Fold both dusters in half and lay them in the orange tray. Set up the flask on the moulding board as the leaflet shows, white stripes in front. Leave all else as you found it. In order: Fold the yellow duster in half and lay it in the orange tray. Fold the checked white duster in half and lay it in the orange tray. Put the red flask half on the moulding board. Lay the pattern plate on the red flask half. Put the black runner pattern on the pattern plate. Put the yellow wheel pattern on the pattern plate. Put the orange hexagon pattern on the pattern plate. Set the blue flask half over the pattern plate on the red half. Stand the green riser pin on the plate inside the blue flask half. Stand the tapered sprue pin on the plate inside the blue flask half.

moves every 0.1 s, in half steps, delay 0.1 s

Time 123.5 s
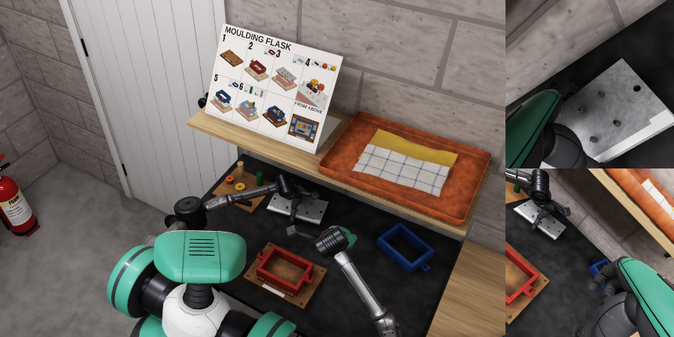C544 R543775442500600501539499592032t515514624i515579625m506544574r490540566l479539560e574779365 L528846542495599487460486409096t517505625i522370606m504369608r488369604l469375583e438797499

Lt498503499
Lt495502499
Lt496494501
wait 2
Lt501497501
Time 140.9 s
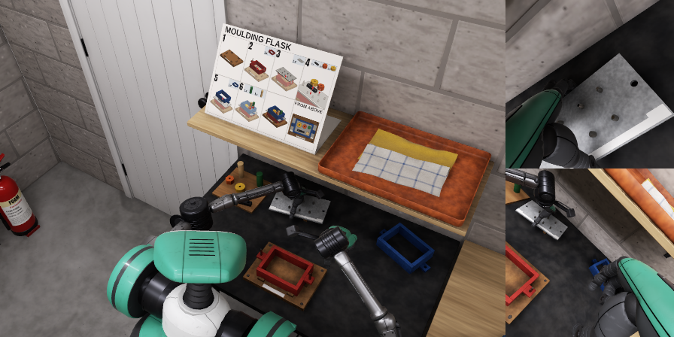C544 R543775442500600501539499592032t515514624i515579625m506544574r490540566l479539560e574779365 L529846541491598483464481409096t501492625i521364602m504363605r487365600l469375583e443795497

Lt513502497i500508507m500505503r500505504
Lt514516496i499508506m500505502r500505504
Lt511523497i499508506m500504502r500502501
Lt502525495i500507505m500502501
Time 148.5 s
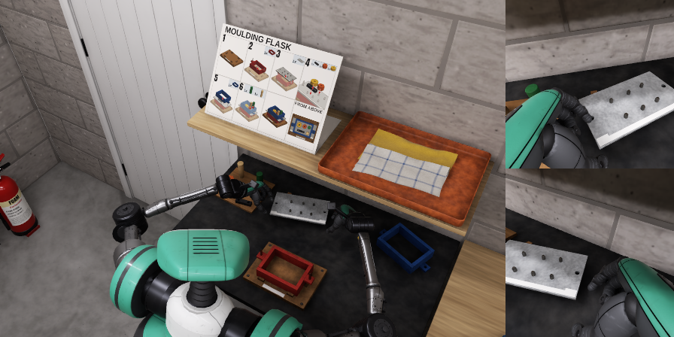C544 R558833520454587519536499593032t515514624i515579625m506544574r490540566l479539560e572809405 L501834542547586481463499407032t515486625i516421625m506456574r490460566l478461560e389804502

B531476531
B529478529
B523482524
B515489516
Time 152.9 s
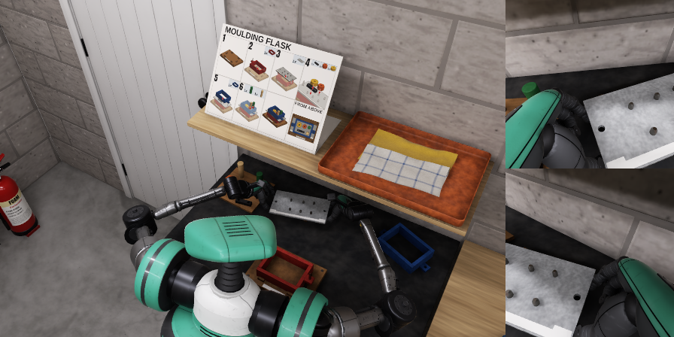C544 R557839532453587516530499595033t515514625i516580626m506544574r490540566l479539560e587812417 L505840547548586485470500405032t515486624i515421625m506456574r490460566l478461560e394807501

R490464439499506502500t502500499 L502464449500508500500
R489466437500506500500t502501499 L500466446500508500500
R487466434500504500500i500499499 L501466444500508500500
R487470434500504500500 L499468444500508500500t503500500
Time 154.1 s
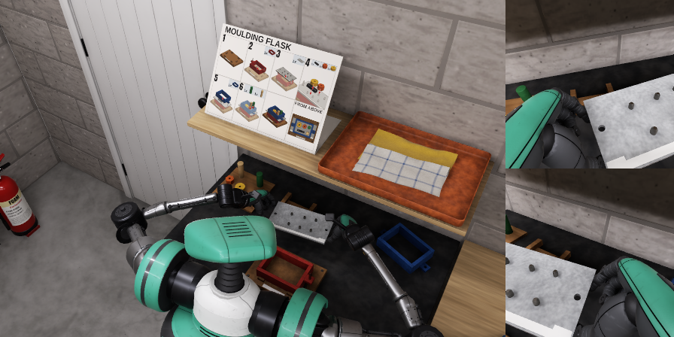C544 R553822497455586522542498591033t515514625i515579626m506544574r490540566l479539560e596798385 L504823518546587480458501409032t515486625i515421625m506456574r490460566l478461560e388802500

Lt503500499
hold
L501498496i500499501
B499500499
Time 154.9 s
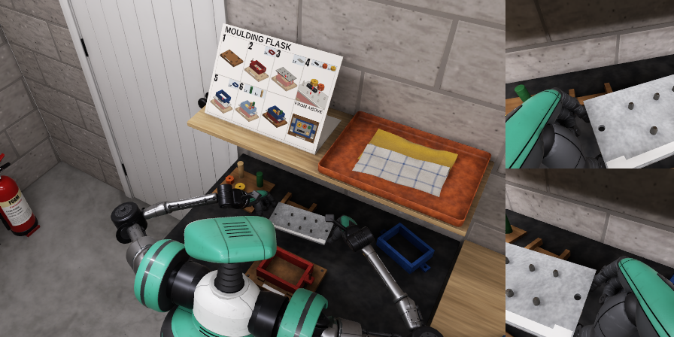C544 R553822496455586523542498591033t515514625i515579626m506544574r490540566l479539560e595798384 L504823518546586479458501409032t516486624i515420626m506456574r490460566l478461560e387802499

B495502497
B493502497
Lt501500500 B493503497
B492503496
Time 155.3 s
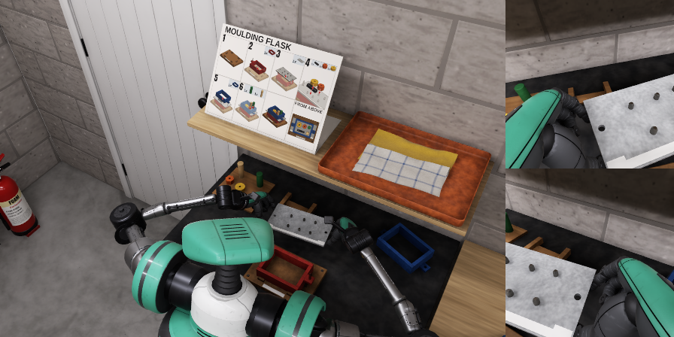C544 R552822494455587523543498590033t515514624i515580626m506544574r490540566l479539560e594798382 L503824516546586479457500410032t516486624i515421625m506456574r490460566l478461560e386802498

Ri501499500 B492503496
B491504495
Rt501500500 B491504495
B490504494
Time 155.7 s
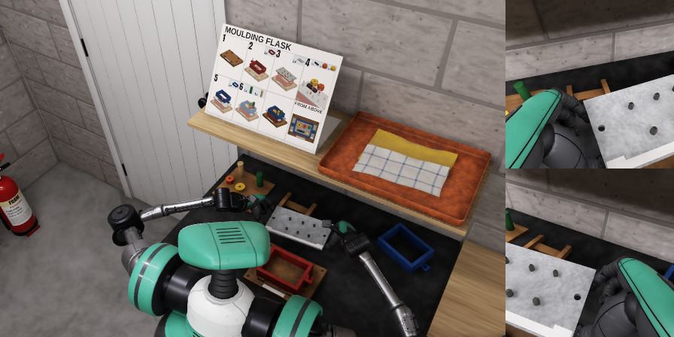C544 R551822491456586524544498590033t515514624i515579626m506544574r490540566l479539560e591798378 L502823513546586478456501410032t515486624i515421625m506456574r490460566l478461560e385802497

B490504495
Ri501499500 Li500499500 B489504494
B489504494
Ri501499499 B489504494
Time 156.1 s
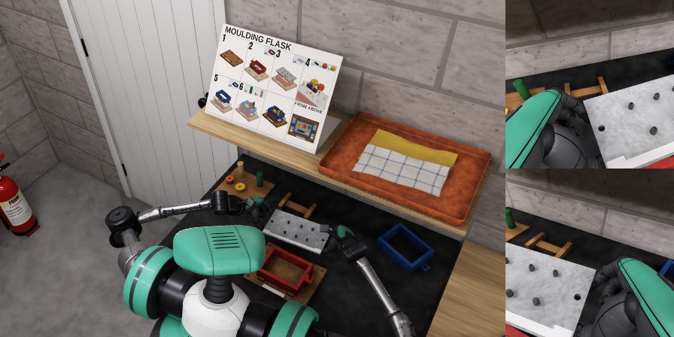C544 R549822486456586524546498589033t515514624i515579625m506544574r490540566l479539560e587798373 L500823509545586477455501411032t515486624i515421625m506456574r490460566l478461560e383802495

B489505495
Li501500501 B489505495
Ri501500500 B489504494
B490504494
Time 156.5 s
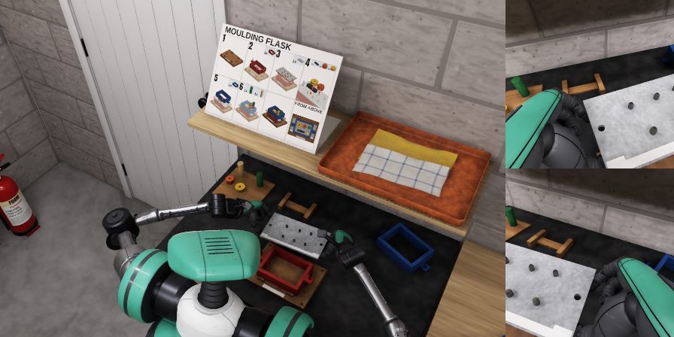C544 R546822481456587525547498588032t515514624i515579624m506544574r490540566l479539560e583798367 L498823505545586477453501412033t515486624i515420626m506456574r490460566l478461560e381802493

B490504494
Ri501501501 B491504495
B491503495
B491503496
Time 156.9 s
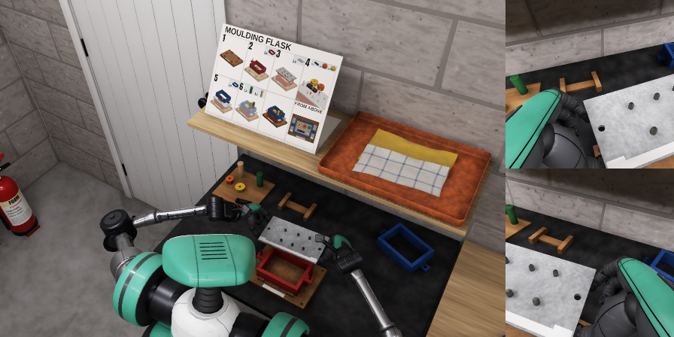C544 R545822477457586526549498587033t515514624i515580625m506544574r490540566l479539560e579798362 L497823502544586476452501413033t515486624i515420626m506456574r490460566l478461560e380802491

Li501500499 B492503496
B493503496
B494503496
Ri501499500 B494503497
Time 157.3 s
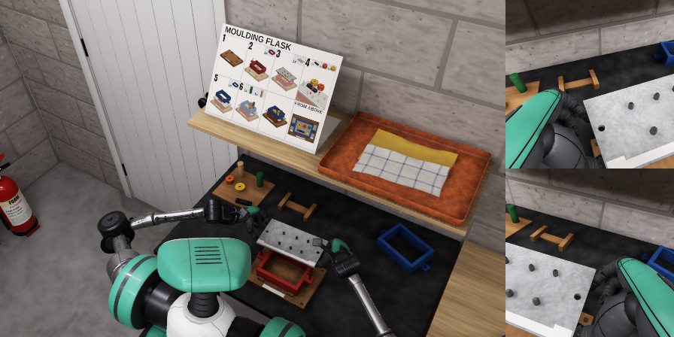C544 R543822473457586526550498587033t515514624i515580625m506544574r490540566l479539560e576798358 L496823499544586475451501413032t515486624i515421625m506456574r490460566l478461560e378802490

B495502498
B496502498
B497501498
Li500500501 B497501498
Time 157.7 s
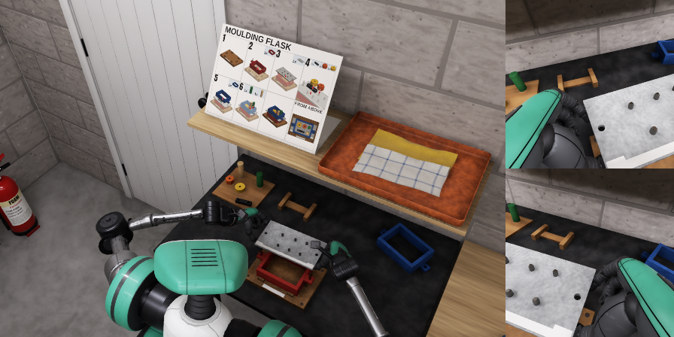C544 R542822472457587527550498586033t515514624i515579625m506544574r490540566l479539560e575798357 L495823497544586475450501413032t515486624i515421625m506456574r490460566l478461560e378802489

R496498501i500499501
hold
Rt501500499 B499501500
Ri501499500 B497501499
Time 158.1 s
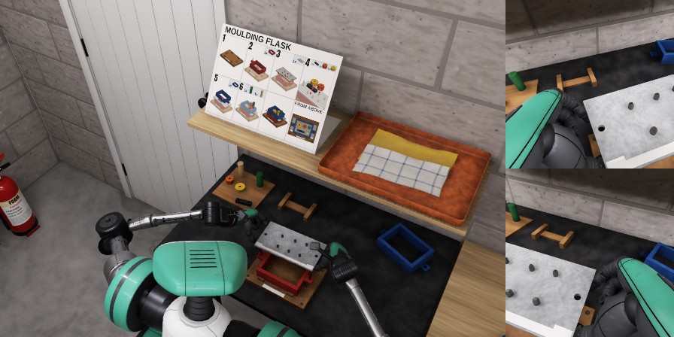C544 R542822471458586527550498586033t515514624i515580626m506544574r490540566l479539560e574798356 L495823497544586475450501414032t515486624i515421626m506456574r490460566l478461560e377802489

Lt501499500 B495502497
Rt501500500 B493503496
Li501501500 B492504495
Rt501500501 B491504495
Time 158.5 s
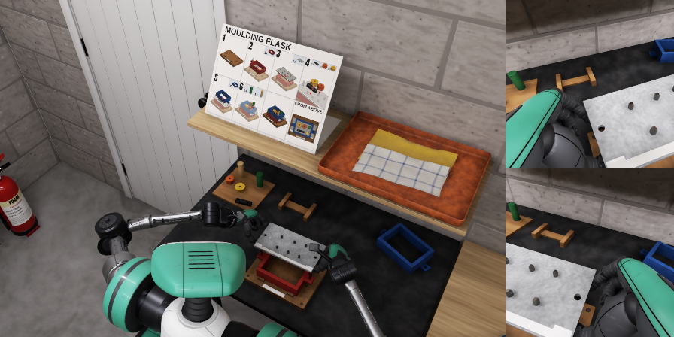C544 R541822469458586527551498586032t515514624i515579626m506544574r490540566l479539560e573798354 L494823495544586475449500414032t515486624i515421626m506456574r490460566l478461560e377802488

B490503495
Ri501500499 B490504495
B490504495
B491504495
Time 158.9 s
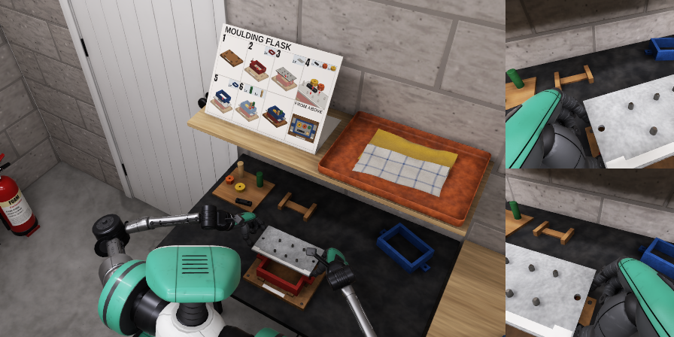C544 R539822465458586528552498585033t515514624i515579626m506544574r490540566l479539560e569798350 L493823492543586474448500415032t515486624i515421626m506456574r490460566l478461560e375802486

Li501500499 B491503496
B493503496
B494502497
Lt502500500i501500500 B496501498
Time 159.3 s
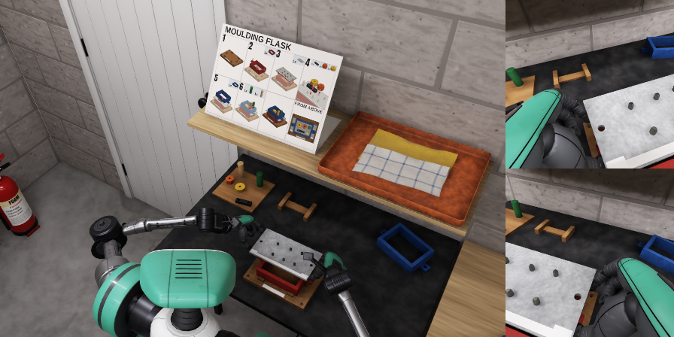C544 R537822462458586528553498585032t515514624i515579625m506544574r490540566l479539560e566798346 L491823489543586474447501415032t515485624i515421625m506456574r490460566l478461560e373802485

hold
Ri501500501 Li501500501
hold
Lt502500501
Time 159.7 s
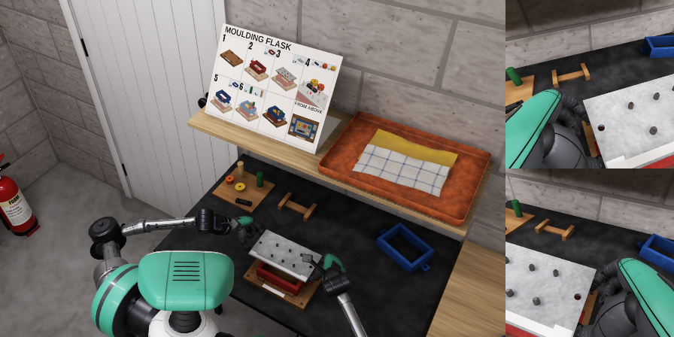C544 R537822461458586528554498584032t515514624i515579625m506544574r490540566l479539560e565798345 L490823488543586474447501415032t515485624i515421625m506456574r490460566l478461560e373802485

hold
Ri501499500
Lt502500500
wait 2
R496510499 L501512496502502499500
R494522498502500499500 L501524496
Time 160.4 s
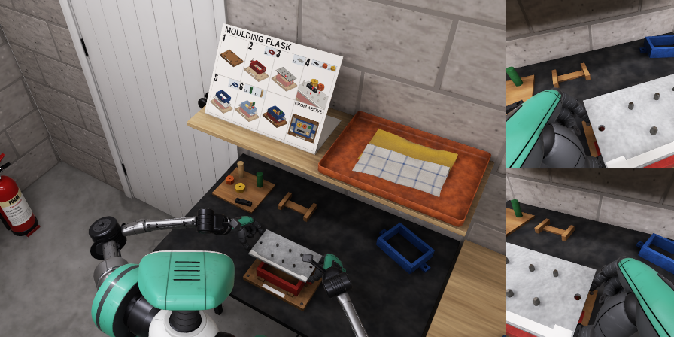C544 R537822461458586528554498584033t515514624i515579625m506544574r490540566l479539560e565798345 L491823488543586473447501415032t515486625i515421626m506456574r490460566l478461560e373802485

R494530498 L501532496502502499500t501500499
R494530498502500499500 L501528498
R496526501 L501526498
R496520501 L501522498
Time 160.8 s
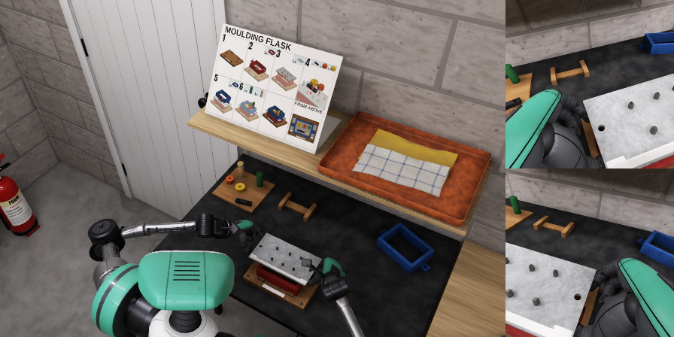C544 R536828460459586529554497584033t515514624i515579625m506544574r490540566l479539560e564799343 L490829488544586474446502416032t515486624i515421626m506456574r490460566l478461560e371804483

R498514501 L501518496i500501500
R496514499 L501514496i500501500
Li500500499
L502502499t501500501i501500500
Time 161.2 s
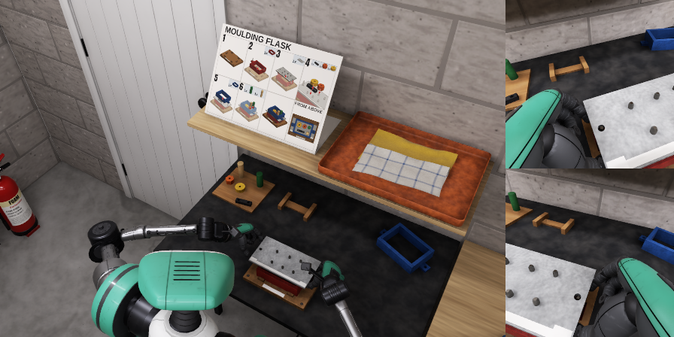C544 R536831461459586530554497584033t515514624i515579625m506544574r490540566l479539560e564800343 L490833488544586475446502416032t515486624i515421625m506456574r490460566l478461560e371805483

R498498501
hold
Li500499500
R498504501 L501504496
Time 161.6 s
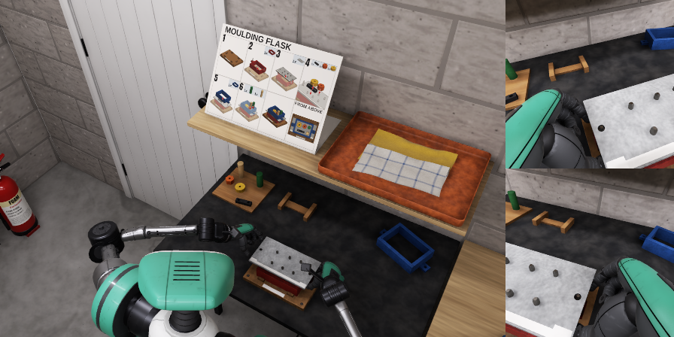C544 R536832461459586530554497584033t515514624i515579625m506544574r490540566l479539560e564800343 L491833488544586474446502416032t515486625i515421625m506456574r490460566l478461560e371805483

R498514501502498501500 L501514496502500499500
R498522501 L501522496t502499500
R498526499 L503524497
R498524499 L503522497i501500501
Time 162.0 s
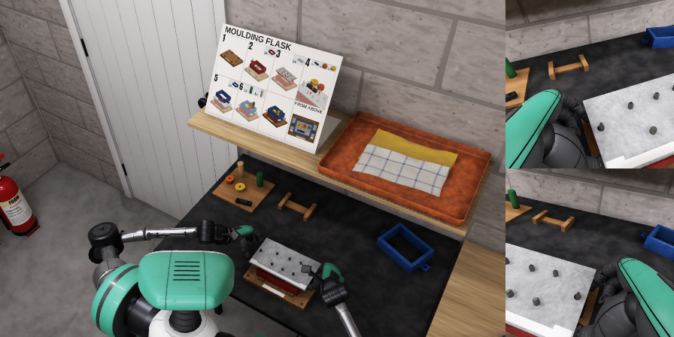C544 R536834461459586530554496584033t515514624i515579625m506544574r490540566l479539560e564800342 L490836488544586475446503416032t515486625i514421625m506456574r490460566l478461560e371806482

R498518499 L501518496500500500500
R498512501 L501512498
hold
hold
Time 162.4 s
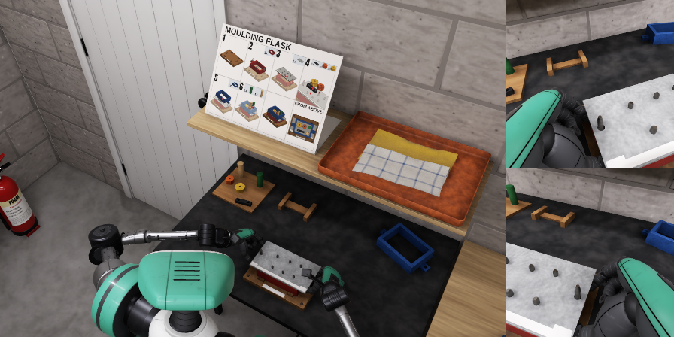C544 R537838461459586530554496584033t515514624i515579626m506544574r490540566l479539560e564801342 L491839488544586476446504416032t516485625i515420626m506456574r490460566l478461560e371807482

Li501501499
hold
R499500498 Lt500500499
R506500493 L491500504
R516498488t499500500 L480498511
R523486486t499500500 L477486514
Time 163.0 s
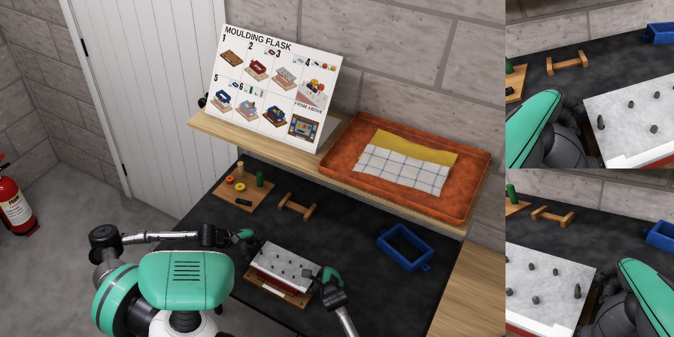C544 R537838460459586530554496584032t516514624i516579626m506544574r490540566l479539560e564800341 L490840489544586476446504416032t516485624i516421625m506456574r490460566l478461560e369807481

R520472487i499500500 L480472511t499500500i499500500
R517454490 L483456510
R515446492 L485446510t499500501
R512446493 L487446509e491472504
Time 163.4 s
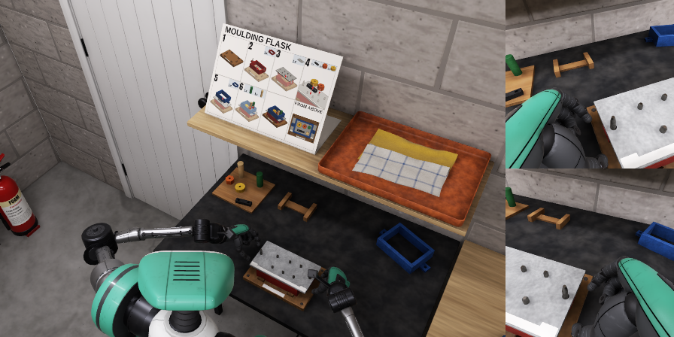C544 R541832458459586530553496584032t515514624i515579626m506544574r490540566l479539560e563796338 L486833491544586476446504416032t515485624i515421625m506456574r490460566l478461560e366803481

R510454493 L490454506
R505472495 L493472504
R502488499
hold
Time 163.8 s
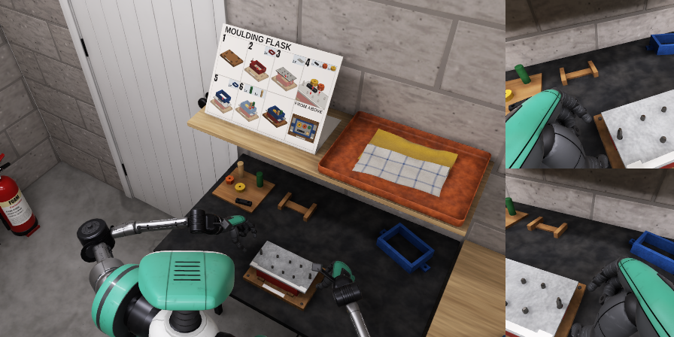C544 R543825456459586530553496584032t515514624i515579626m506544574r490540566l479539560e564794337 L484826492544586476446504416032t515485625i515421625m506456574r490460566l478461560e365800481

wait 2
L501500498
hold
B505501499
B514503499
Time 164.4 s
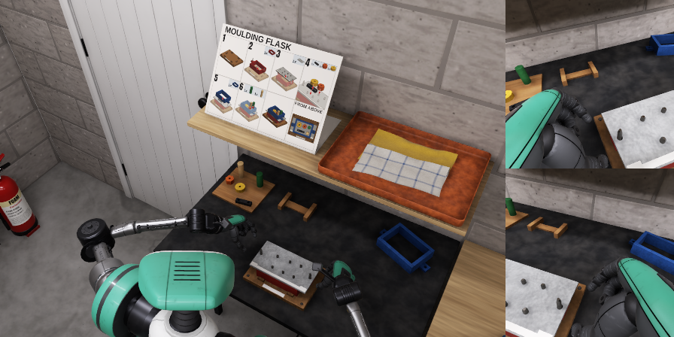C544 R543825456459586530553496585032t515514624i515579626m506544574r490540566l479539560e564794337 L484826492544586476446504416032t515485625i515421625m506456574r490460566l478461560e365800481

B524504498
R502504507500500500500 B530505497
B532506496
B529506497
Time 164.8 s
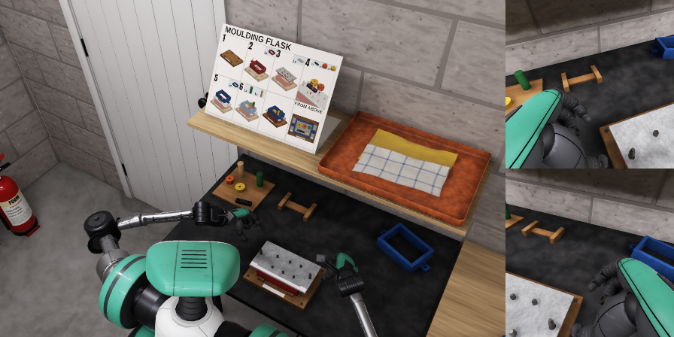C544 R547825465459586531554496584032t515514624i515579626m506544574r490540566l479539560e566794344 L489826501544586475446503416032t515485625i515421625m506456574r490460566l478461560e368800489

B522504498
B511502499
hold
hold
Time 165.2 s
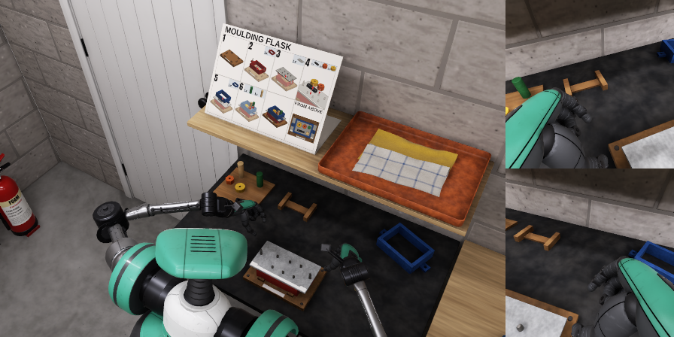C544 R551825472459586530554496584032t515514624i515579626m506544574r490540566l479539560e570794352 L492826508543586475445503416032t515485625i515421625m506456574r490460566l478461560e373800498

hold
hold
hold
hold
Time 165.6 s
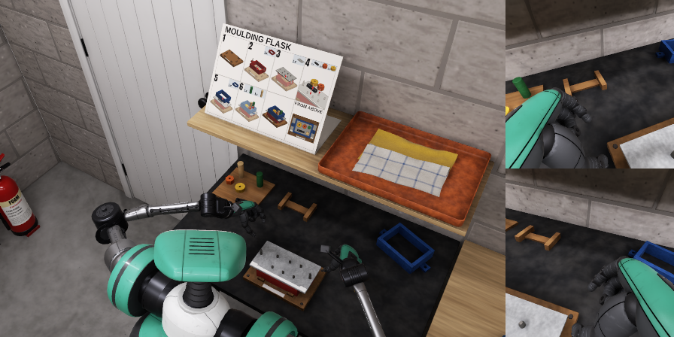C544 R550825471460586531554496584032t515514624i515579626m506544574r490540566l479539560e569794351 L492826507544586475445503416032t515485625i515421625m506456574r490460566l478461560e373800498

hold
hold
Lt500503500i500495500m500500502
Lt500517500i501480497m499493517r500501506l500500502
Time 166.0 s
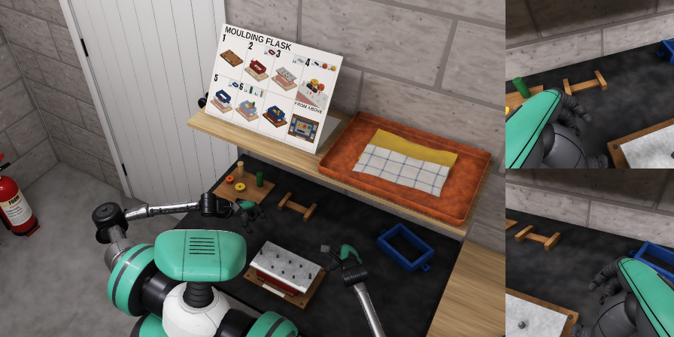C544 R550825471460586531554496584032t515514624i515579626m506544574r490540566l479539560e570794351 L492826507544586475445504416032t515485625i515421625m506456574r490460566l478461560e373800498

Lt499534495i503467493m497466538r497486534l500498521
Lt500543485i505461486m497436536r495449548l496472544
Lt500533484i505468484m499424516r496415531l491430534
Lt499519486m501447499r497429509l490420506
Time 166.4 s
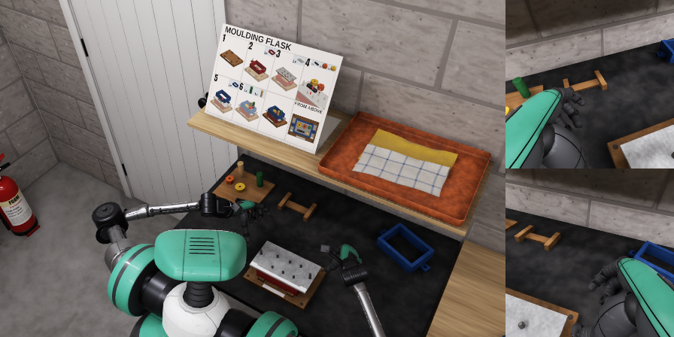C544 R551825471459586531554496584032t515514624i515579626m506544574r490540566l479539560e570794351 L492826508544586475445504416096t515524618i518384616m503412616r486433610l477450595e373800498

Lt500507493r502456490l492441482
Lt501504496m500490495r502484492l500479485
Lt501499501i501500501m500497500r502496499l502497497
L499500504503500505500t500492507i500506506m500505506r501507506l504510509
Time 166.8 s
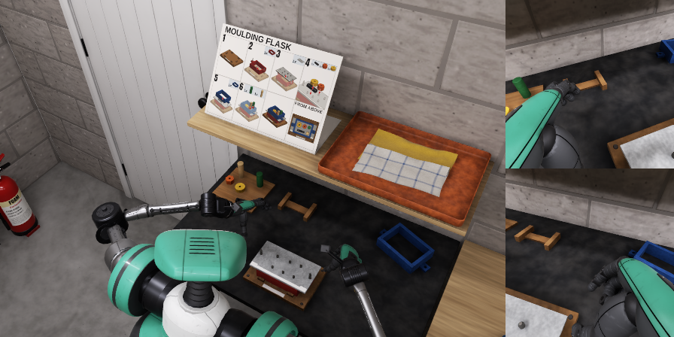C544 R551825471459586531554496584032t515514624i515579626m506544574r490540566l479539560e570794351 L492826508544586475445504416096t515536607i521371607m504372609r487371606l470380590e373800498

L497502512507502510500t500488509i500511510m500510509r500511509l502512510
L492504529510500515500t500488508i500513509m500512509r500512509l501512509
L488506544510496515500t500492505i500514509m500512508r500511508l500509506
L484508556510492515500t500495503i500513508m500512507r500512507l500508505
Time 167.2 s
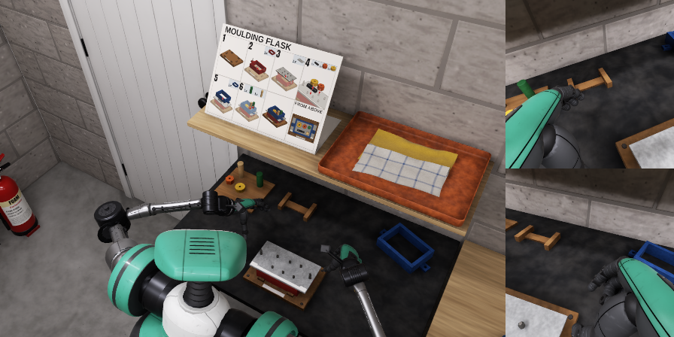C544 R551825471460586531554496584032t515514624i515579626m506544574r490540566l479539560e570794351 L491827512537591479445504417096t515524616i521382617m504382619r487383616l473395602e374799499

L483512560508490515500t500497502i500510506m500512505r500512505l500510505
L483512562508490515500t500497502i500511505m500512503r500513502l500510504
L483512562509490513500t500494504i500512503m500511502r500511501l500509504
L483512562507488512500t500492504m500511500r500512500l500510502
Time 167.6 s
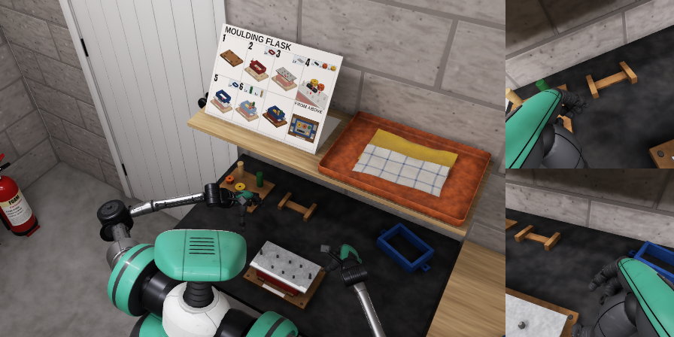C544 R551825471460586531554496584032t515514624i515579626m506544574r490540566l479539560e570794351 L487830526528595488451503413096t515518620i521398625m504399625r488401622l473409608e377799500

L483512562505488512500t500489504i500509500m500512500r500512500
L483512562504488514500t500487503i500510500m500512500r500512500l500505500
L483514562506488514500t500490501i500510499m500512500r500512500l500504500
L483514560506488514500t500489500i500511500m500512500r500511500l500504500
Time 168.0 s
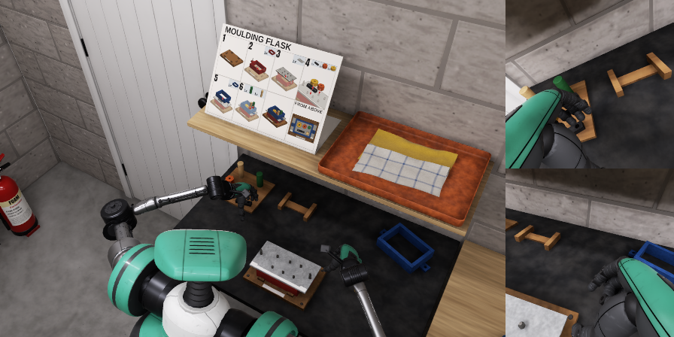C544 R551825471460586531554496584032t515514624i515579626m506544574r490540566l479539560e570794351 L484832537521597492457502410080t515506624i521410626m504412625r488414622l473416609e379799501

L483514560506490514500t500489500i500511500m500506500r500505500l500504500
L483514560506490516500t500488500i500506500m500505500r500504500e522494510
L484514556505492518500t500488500i500505500m500503500
L488508544505496518500t500489500i500503500
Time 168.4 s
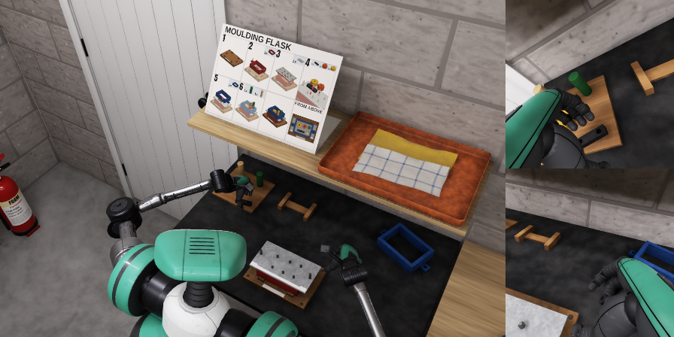C544 R551825471460586531554496584032t515514624i515579626m506544574r490540566l479539560e570794351 L479836551509600498464501407054t515490624i521421625m504422625r488422622l472421609e385799504

L494504528503500518500t500494500i500506500m500503500
L496502513503500513500t500499500i500501500m500501500
Lt500499500i500501500
Lt500498500i500499500
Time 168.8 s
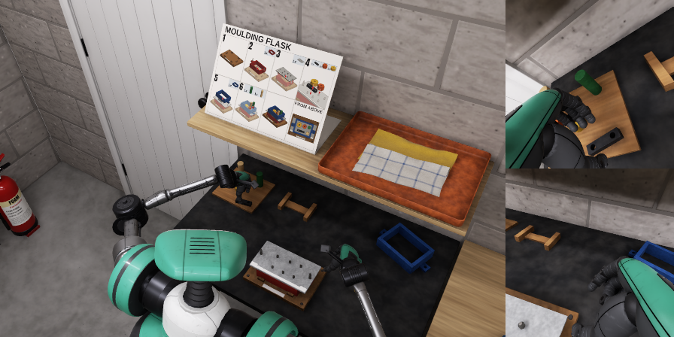C544 R551825471459586531554496584032t515514624i515579626m506544574r490540566l479539560e570794351 L478836555500600499464499407046t515485624i521424625m504424625r488423622l472421609e388799505

hold
hold
L502512501t500496500i500504500m500504500r500504500l500503500
L502526501502502499500t500495500i500505500m500505500r500505500l500504500
L500534500t500495500i500505500m500505500r500505500l500504500
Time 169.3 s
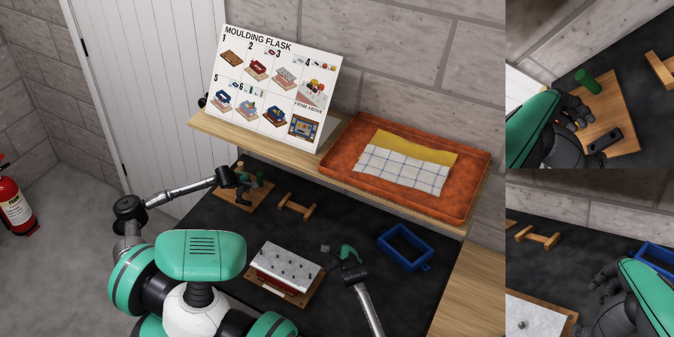C544 R551825471460586531554496584032t515514624i515579626m506544574r490540566l479539560e570794351 L478838555500600500464500407040t515481624i521426625m504426625r488425622l472422609e388799505

L498532499t500496500i500505500m500505500r500505500l500504500
L498528499t500496500i500505500m500505500r500505500l500505500
L500526500t500496500i500505500m500505500r500505500l500505500
L500516500t500496500i500505500m500505500r500505500l500505500
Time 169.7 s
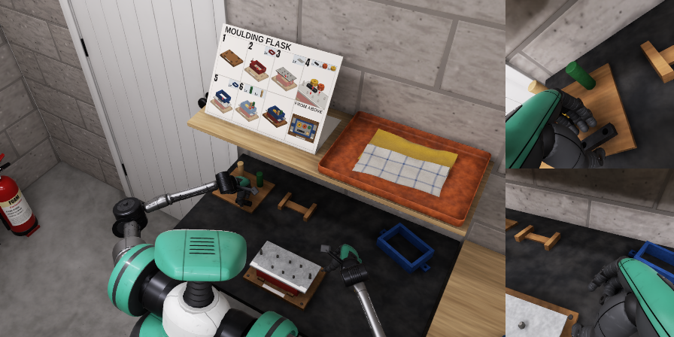C544 R551825471459586531554496584032t515514624i515579626m506544574r490540566l479539560e570794351 L478845555501600500463501407028t515476625i521433625m504433625r488432622l472429609e388802504

L500506500t500495500i500505500m500505500r500505500l500505500
Lt500495500i500505500m500505500r500505500l500505500
Lt499500500i500506500m500505500r500505500l500505500
Lt500501500i500506500m500505500r500505500l500506500
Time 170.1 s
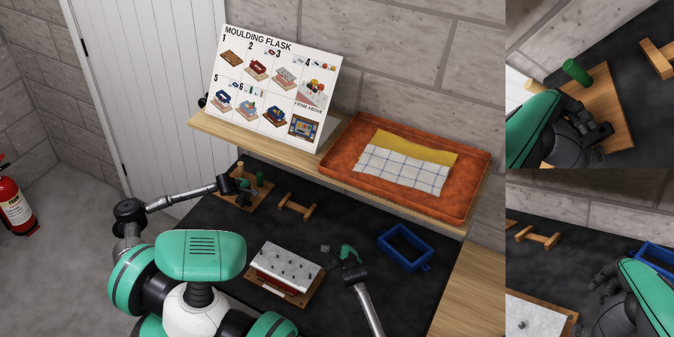C544 R551825471460586531554496584032t515514624i515579626m506544574r490540566l479539560e570794351 L478846555501600500463501407019t515473625i521438626m504438625r488437622l472434609e388802504

L500500500m500505500r500505500l500506500
Lt501491498i500503499m500501499r500504500l500505500
Lt501483496i500506497m500502498
Lt502478494i500508497m500503498r500504500l501505500
